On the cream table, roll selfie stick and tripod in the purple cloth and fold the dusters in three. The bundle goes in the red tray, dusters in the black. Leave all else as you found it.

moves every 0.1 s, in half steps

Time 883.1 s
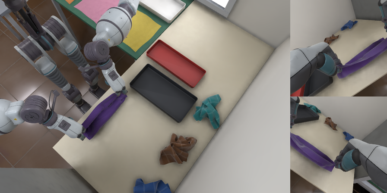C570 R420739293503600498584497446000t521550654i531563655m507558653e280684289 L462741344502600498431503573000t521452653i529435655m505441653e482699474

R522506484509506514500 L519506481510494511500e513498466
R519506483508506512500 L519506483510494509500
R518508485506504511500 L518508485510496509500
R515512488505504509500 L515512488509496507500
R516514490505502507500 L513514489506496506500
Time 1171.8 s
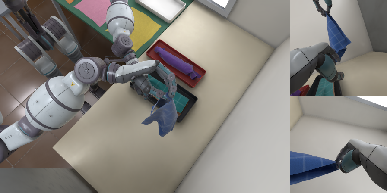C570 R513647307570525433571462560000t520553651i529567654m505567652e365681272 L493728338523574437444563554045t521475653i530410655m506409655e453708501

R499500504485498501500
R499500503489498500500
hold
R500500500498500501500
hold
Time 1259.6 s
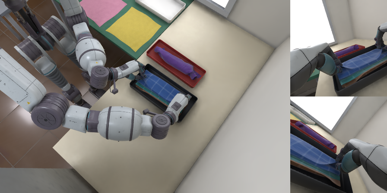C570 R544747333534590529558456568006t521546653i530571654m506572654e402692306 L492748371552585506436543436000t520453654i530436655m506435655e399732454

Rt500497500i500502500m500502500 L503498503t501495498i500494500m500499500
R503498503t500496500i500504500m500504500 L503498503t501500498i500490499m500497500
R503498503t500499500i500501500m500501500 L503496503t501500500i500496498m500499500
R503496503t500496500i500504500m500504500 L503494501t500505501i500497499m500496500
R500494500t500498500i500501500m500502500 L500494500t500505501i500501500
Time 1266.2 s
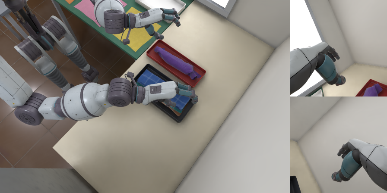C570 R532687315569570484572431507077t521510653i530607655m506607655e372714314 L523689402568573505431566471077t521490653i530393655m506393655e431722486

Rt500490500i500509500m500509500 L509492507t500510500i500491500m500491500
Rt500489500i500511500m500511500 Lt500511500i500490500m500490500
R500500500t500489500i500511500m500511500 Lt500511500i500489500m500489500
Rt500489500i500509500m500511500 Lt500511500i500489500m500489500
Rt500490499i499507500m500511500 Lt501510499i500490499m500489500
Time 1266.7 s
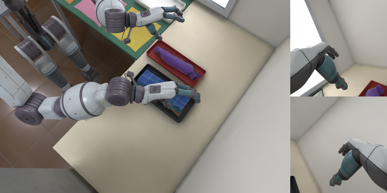C570 R532686315569570483572431507112t521491653i530624655m505624655e372715315 L524688402569572506432567471113t521509653i530375655m506376655e432722487

Rt500493498i500506499 Lt501507499i500494499m500492500
Ri500505499 Li500497499
R502498499
Rt500499500
hold
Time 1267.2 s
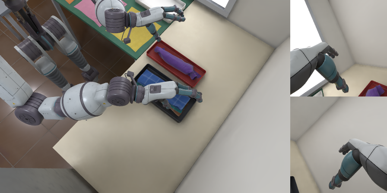C570 R532686315569570483572430507119t521486652i530629654m505630655e372714315 L524688402569572506432567471119t522514652i530371654m506370655e432722487

hold
hold
hold
hold
hold
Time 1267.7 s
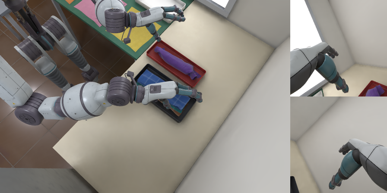C570 R532686315569570483572431507119t521486652i530628654m505630655e372714315 L524688402569572506432567471119t522514652i530371654m506370655e432722487

hold
hold
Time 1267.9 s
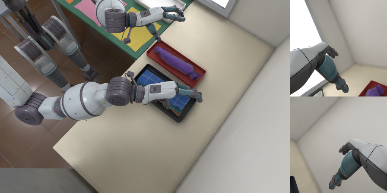C570 R532686315569570483572431507119t521486652i530628654m505630655e372714315 L524688402569572506432567471119t522514652i530371654m506370655e432722487

hold
hold
hold
hold
hold
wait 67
done
